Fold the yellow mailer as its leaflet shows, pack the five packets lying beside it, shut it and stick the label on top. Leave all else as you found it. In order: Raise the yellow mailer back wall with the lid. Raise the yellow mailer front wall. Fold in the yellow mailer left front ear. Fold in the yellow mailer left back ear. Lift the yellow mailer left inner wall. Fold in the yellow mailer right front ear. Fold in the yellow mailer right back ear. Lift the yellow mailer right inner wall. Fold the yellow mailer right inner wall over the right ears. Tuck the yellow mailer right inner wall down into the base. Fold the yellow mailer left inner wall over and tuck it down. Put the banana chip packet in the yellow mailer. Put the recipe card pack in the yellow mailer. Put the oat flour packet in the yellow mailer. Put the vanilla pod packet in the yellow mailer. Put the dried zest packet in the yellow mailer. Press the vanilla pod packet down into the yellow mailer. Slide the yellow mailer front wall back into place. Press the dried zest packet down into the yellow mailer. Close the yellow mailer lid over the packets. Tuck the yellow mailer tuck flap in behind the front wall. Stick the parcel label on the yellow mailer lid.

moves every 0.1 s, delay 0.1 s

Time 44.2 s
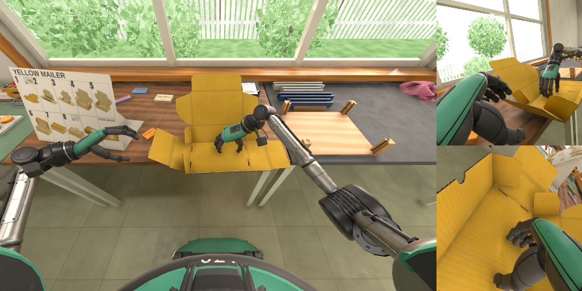C552 R508626343498600501400498505062t515508624i521586625m504585625r487586622l473589609e571589272 L422597325574566512459559430063t515492624i521414625m504414625r488414622l473412609e398593227 E500545

R506506498498502499500 L516493506500501502500
R511493496497504500500i499499500 L539479512501504506500
R526483490495510506500t501499500 L557479517502508511500
R546480483493518514500t499500499i501501499m501499499 L564491519503511514500
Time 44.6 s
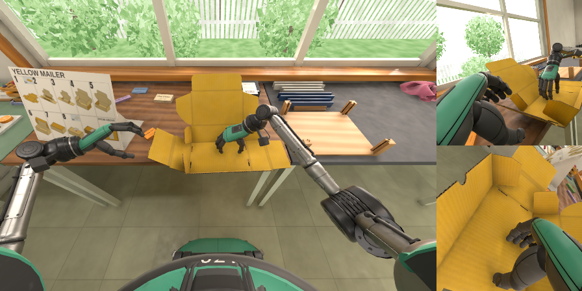C552 R510624341498600499400498507063t517508625i520584626m503589627r487586622l473589609e573589270 L430593327572569510454557432063t515492624i521414625m504414625r488414622l473412609e398592228 E500545

R559486477491523518500m501497498 L564508519504514517500
R561492476490525520500e531508443 L561522519504516520500
R556496479489526521500t499500500i500501500e520508443 L557534519505517522500
R549499481489526521500m500499500e510506446 L553541518505518524500
